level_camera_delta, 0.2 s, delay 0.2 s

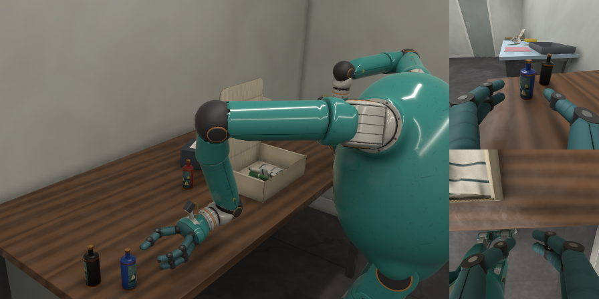R 417 550 1522, 0 100 0, 60 0 80, 26, tips 0 -22 145, 12 21 146, -12 21 146. L -143 636 900, -75 22 -63, -64 2 77, 63, tips 0 41 145, 12 -40 147, -12 -40 147. Base. Camera 704, 1 38 93, 100 -3 0

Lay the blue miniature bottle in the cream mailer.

R500500500500500500501t500500500i500500500m500500500 L472509488500500500495t500496500i500504500m500504500 B500500500
